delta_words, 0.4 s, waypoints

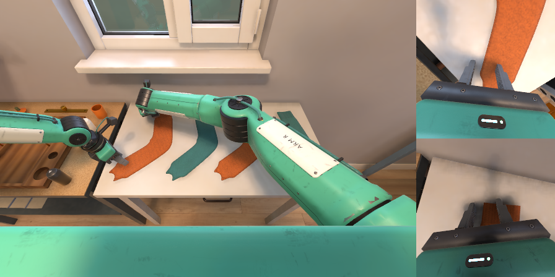R -256 580 596, -16 82 55, 92 -7 38, 44. L -342 579 332, 22 97 12, 72 -8 -69, 44. Base. Head 0 53. Camera 1378, 0 80 60, 100 0 0

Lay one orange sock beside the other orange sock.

R right 1 down 4 tipaway 0 open 1 L right 1 down 5 B500500500
